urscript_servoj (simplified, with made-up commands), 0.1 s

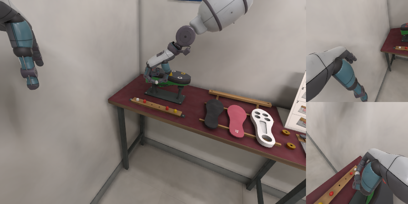R joints 119 43 -143 105 104 -12 -10, 647 -170 146, 0 -1 -100, 56 83 -1, 3, tips 24 41 133, 27 72 135, 9 55 79. L joints 34 31 -3 136 32 -115 26, 537 270 336, 0 0 -100, -100 0 0, 119, tips 21 13 152, 30 -130 154, 6 -130 154. Torso joints 554. Base. Camera 86 195 497, 69 -43 -58, -50 -86 4
right: servoj([2.0847, 0.7418, -2.5008, 1.8254, 1.8080, -0.2128, -0.1773])
right: rq_move(249)
right: set_thumb([0.024, 0.041, 0.133])
right: set_index([0.027, 0.072, 0.135])
right: set_middle([0.009, 0.055, 0.079])
left: servoj([0.5871, 0.5330, -0.0477, 2.3740, 0.5606, -2.0069, 0.4503])
left: rq_move(0)
left: set_thumb([0.021, 0.013, 0.152])
left: set_index([0.030, -0.130, 0.154])
left: set_middle([0.006, -0.130, 0.154])
set_torso([0.554])
set_base([0.000, 0.000, 0.0000])

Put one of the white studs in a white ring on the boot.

right: servoj([2.0102, 0.8156, -2.3606, 1.8052, 1.9185, -0.3365, -0.4052])
right: rq_move(255)
right: set_thumb([0.025, 0.046, 0.131])
right: set_index([0.028, 0.067, 0.133])
right: set_middle([0.009, 0.055, 0.080])
left: servoj([0.5907, 0.5332, -0.0468, 2.3749, 0.5618, -2.0089, 0.4504])
set_torso([0.553])
set_base([0.000, 0.000, -0.0004])
